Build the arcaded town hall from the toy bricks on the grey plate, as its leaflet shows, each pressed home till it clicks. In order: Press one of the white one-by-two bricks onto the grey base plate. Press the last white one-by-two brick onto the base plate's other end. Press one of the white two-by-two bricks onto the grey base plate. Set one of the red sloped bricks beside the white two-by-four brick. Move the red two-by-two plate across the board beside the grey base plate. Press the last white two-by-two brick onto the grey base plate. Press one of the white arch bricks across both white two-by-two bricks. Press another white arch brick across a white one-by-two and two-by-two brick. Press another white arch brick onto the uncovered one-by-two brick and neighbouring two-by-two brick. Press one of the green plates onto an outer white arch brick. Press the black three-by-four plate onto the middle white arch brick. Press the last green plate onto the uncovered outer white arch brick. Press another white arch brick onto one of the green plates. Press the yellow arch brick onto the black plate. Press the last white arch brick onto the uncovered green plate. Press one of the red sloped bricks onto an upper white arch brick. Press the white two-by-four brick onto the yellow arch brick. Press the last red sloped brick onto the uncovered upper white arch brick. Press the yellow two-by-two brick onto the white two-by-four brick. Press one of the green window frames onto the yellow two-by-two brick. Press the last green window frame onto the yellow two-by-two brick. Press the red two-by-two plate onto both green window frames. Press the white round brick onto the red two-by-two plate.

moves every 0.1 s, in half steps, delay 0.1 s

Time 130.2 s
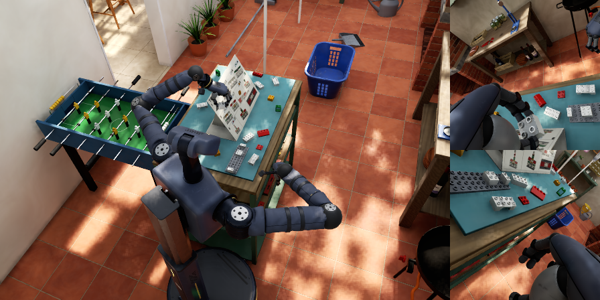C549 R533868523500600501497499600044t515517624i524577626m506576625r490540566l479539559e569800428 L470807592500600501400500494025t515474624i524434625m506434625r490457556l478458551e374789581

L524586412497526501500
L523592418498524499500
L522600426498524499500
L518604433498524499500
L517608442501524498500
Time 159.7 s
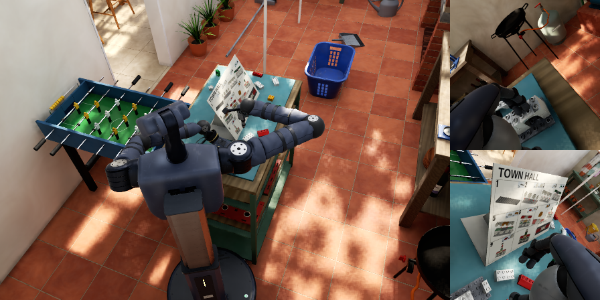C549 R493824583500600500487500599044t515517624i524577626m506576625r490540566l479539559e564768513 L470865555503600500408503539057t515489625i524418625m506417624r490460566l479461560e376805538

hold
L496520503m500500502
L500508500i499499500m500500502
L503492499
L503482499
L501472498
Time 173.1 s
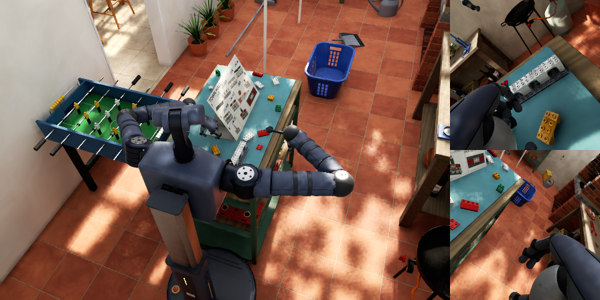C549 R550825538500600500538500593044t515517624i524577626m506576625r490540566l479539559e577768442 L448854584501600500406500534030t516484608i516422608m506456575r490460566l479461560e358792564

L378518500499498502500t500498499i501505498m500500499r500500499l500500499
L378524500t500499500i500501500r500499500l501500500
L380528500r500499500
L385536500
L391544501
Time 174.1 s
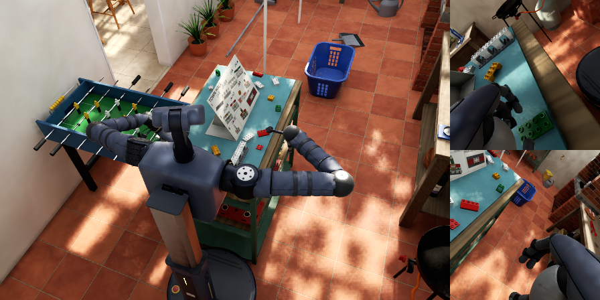C549 R550825538500600500538500593044t515517624i524577626m506576625r490540566l479539559e577768442 L395874585500600500405500532025t516481607i516425608m506456574r490460566l479461560e328788543

hold
hold
L498500499
hold
L503510499
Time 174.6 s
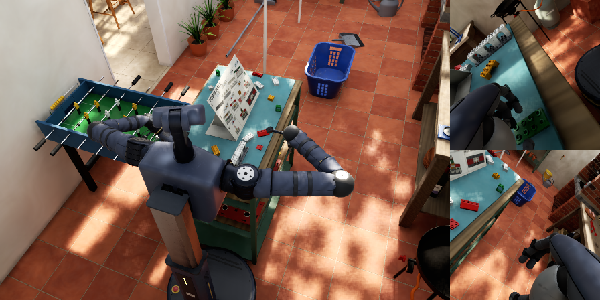C549 R550825537500600500538500593044t515517624i524577626m506576625r490540566l479539559e577768442 L395876584500600500405500532025t516481607i516425608m506456574r490460566l479461560e329789544

L506520496
L504526495
L501526498
L500516500
hold
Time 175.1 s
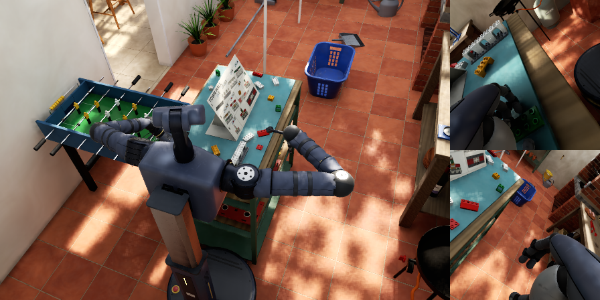C549 R550825538500600500538500593044t515517624i524577626m506576625r490540566l479539559e577768442 L396881584500600500405500532025t516481606i516425607m506456574r490460566l479461560e331792544

Lt501501500
hold
Lt501496500i500503501
Li501504501
Li500504501
Lt500498500i500505500
Li500505500
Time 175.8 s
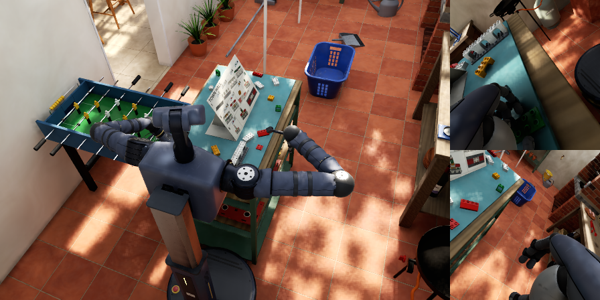C549 R550825537500600500538500593044t515517624i524577626m506576625r490540566l479539559e577768442 L397881584500600500405500532021t517478606i517428607m506456574r490460566l479461560e331792544

Lt500498500
Lt501497500i501505501
Lt501497500
Lt500501500i500501500
Lt500498499i500502499m500500499r500499499l500500499
Lt500495498i501505498m500500497r500500497l500500497
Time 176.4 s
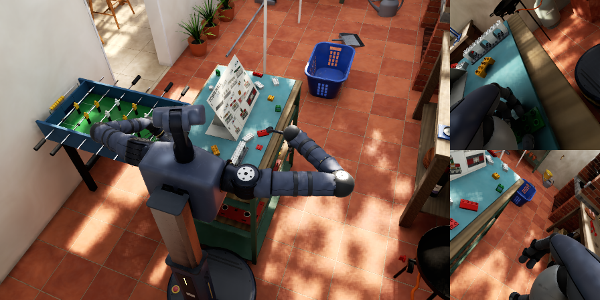C549 R550825537500600500538500593044t515517624i524577626m506576625r490540566l479539559e577768442 L397881584500600500405500532016t517476607i517432608m506456574r490460566l479461560e331792544

Lt500493497i501507497
L498502499t500494498m500500497r500500497l501500497
L498496499t500492498i501508498m500500497r500500497l501499497
L500488500m500500497r500500497
L502478501m500500497r500500497l500500498
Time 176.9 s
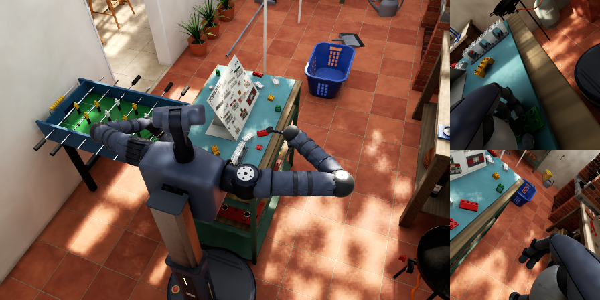C549 R550825538500600500538500593044t515517624i524577626m506576625r490540566l479539559e577768442 L396881584500600500405500532016t517475606i517432607m506456570r490460562l479461556e331792544

L505470498m500500497r500500497l500500498
L528452489497502501500
L557438478495502502500t501492497m500500497r499499498l500499498
L586440468495502502500
L607452460495504502500e531500533
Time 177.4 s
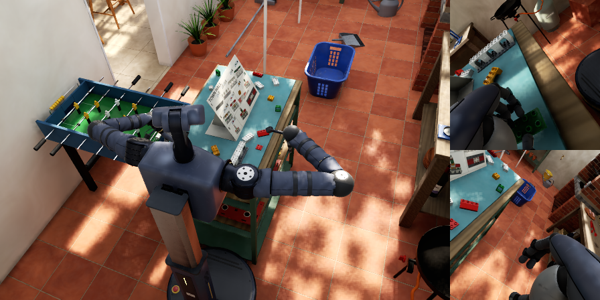C549 R550825538500600500538500593044t515517624i524577626m506576625r490540566l479539559e577768442 L402870581499600498405500533015t517475607i517433608m506456566r490460558l479460553e330788545

L616462456492504503500m500499498r500499499l500499499e547506545
L619470455492504503500e557514547
L620478453493504501500e568520548
L620482453493502501500r500499499l500499499
L621486451493502501500
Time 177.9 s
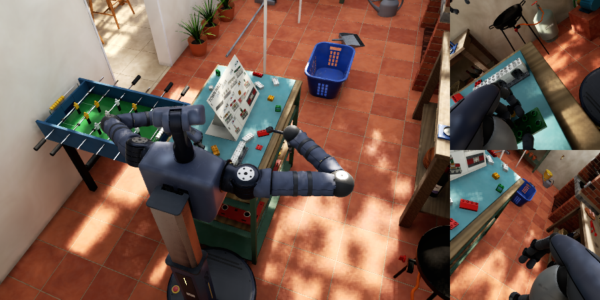C549 R550825538500600500538500593044t515517624i524577626m506576625r490540566l479539559e577768442 L434860569497600492407500536016t517475607i517433608m506455563r490459557l478459551e344791556

L623490452495502502500
L622496454495502502500e606518537
L617502454495504502500
L601516460495504502500
L580528467496502500500
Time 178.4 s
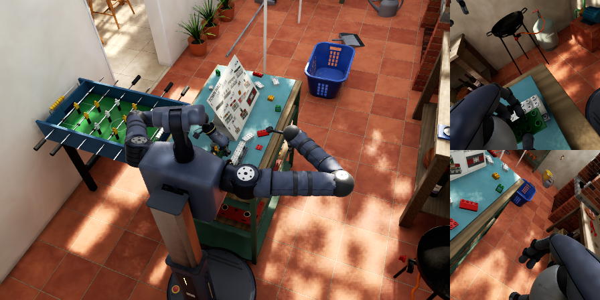C549 R550825538500600500538500593044t515517624i524577626m506576625r490540566l479539559e577768442 L467858556494599486408500539016t517475607i517433608m506455563r490458556l478458551e371797567

L544538481
L512540494500500500500
L498526499
L497508501
hold
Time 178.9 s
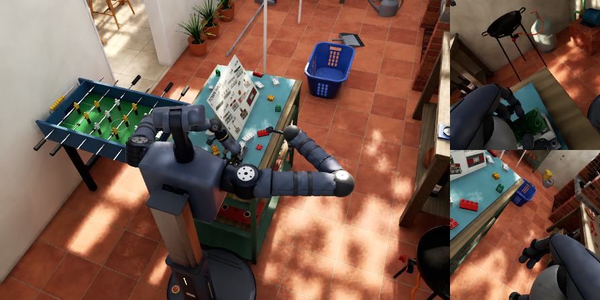C549 R550825538500600500538500593044t515517624i524577626m506576625r490540566l479539559e577768442 L478867551492598484408499540016t517475607i517433608m506455563r490458556l478458551e383803566

hold
L498500499508502502500
L496502498516502503500
L496504498513502502500
L498504499
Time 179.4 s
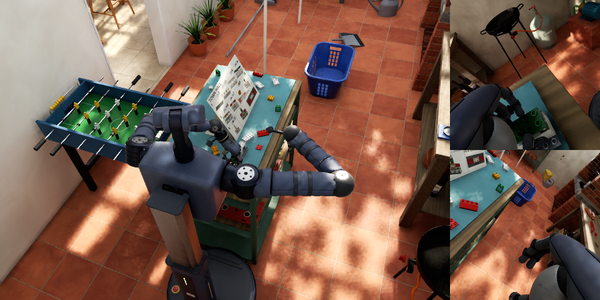C549 R550825538500600500538500593044t515517624i524577626m506576625r490540566l479539559e577768442 L478867551491599490409496541016t517475607i517433608m506455563r490458556l478458551e383802566

L500506500e501494503
L500508500e504496502
hold
hold
hold
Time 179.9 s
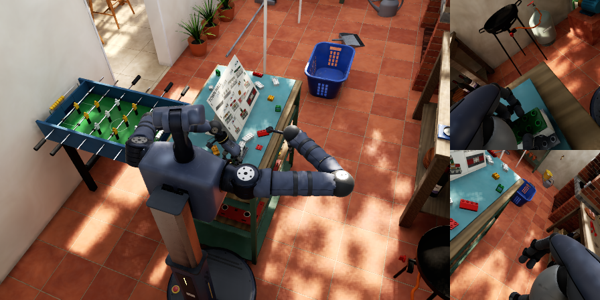C549 R550825537500600500538500593044t515517624i524577626m506576625r490540566l479539559e577768442 L477868551491599492409495541016t517475607i517433608m506455563r490458556l478458551e384801567

L500500500t500494498i501506497r500499500
L500498500t500498499i500502499
Lt500501500i500499500r500501500
Lt500503500i500498500r500501500
L500496500t500504500i500496500
L500494500t499505500i499495500
L498484499t499504500i499494500m500501505r500500503l500502504
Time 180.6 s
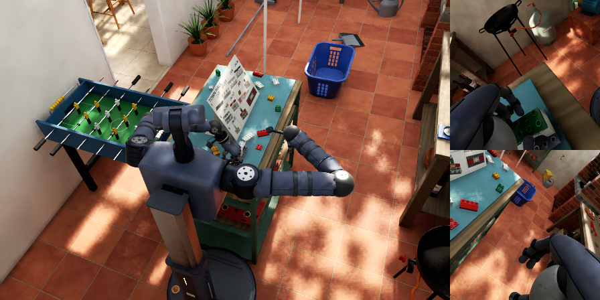C549 R550825538500600500538500593044t515517624i524577626m506576625r490540566l479539559e577768442 L478868551491599492409495541021t517478607i517430608m506455563r490458556l478458551e384801567

L497474501m500501506r500501503l500501503
L488480506504500495500m500500506r500501507l501502506
L475492510509500491500m500500506l500501502
L467498513510500489500m500500505l500500502
L470502512510500489500m500501504r500500502l500500502
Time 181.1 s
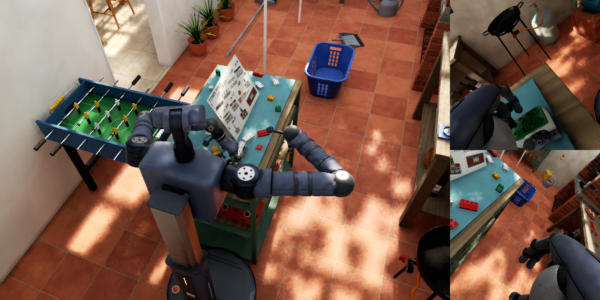C549 R550825538500600500538500593044t515517624i524577626m506576625r490540566l479539559e577768442 L474864553496600496409498541026t516481607i516425608m506456571r490460563l478460556e379799567

L483516507r500500502
L495528502m500500501
L499528502500500500500m500500501r500500502l500500502
L497524501
L493528501
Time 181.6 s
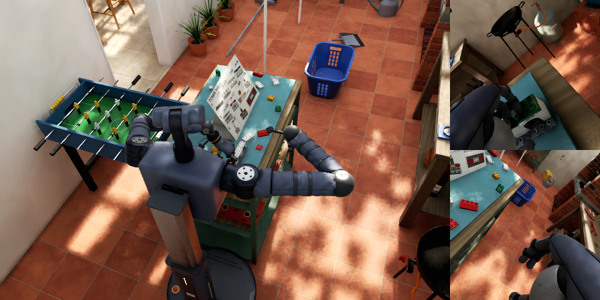C549 R550825538500600500538500593044t515517624i524577626m506576625r490540566l479539559e577768442 L471868555501600499409501541025t516481607i517426606m506457574r490460566l478460559e373801565

L490534502l501501501
L489540504i499498504
L488544503
Li499497506
L488542503i499497507
